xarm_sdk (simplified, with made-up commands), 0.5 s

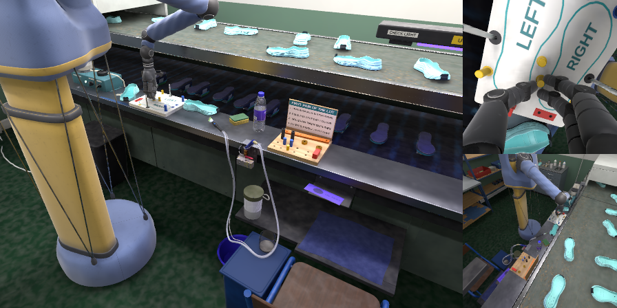R 570 -84 800, -3 -1 -100, -100 -9 3, 3, tips 0 -15 176, 15 15 178, -15 5 176. Base. Camera -1011 -1080 1562, 80 24 -55, 30 -96 1
arm.set_servo_cartesian([569.8, -83.5, 799.8, 178.1, -0.3, -85.0])
arm.set_gripper_position(15)
arm.move_thumb(0.0, -14.9, 176.4)
arm.move_index(15.2, 15.4, 178.3)
arm.move_middle(-15.2, 5.2, 175.8)
base.move(0.0, 0.0, 0.0)

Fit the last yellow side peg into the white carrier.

arm.set_servo_cartesian([569.8, -83.5, 799.5, 178.0, -0.2, -85.0])
arm.set_gripper_position(106)
arm.move_thumb(0.0, -22.2, 176.4)
arm.move_index(15.2, 20.6, 178.2)
arm.move_middle(-15.2, 18.4, 177.2)
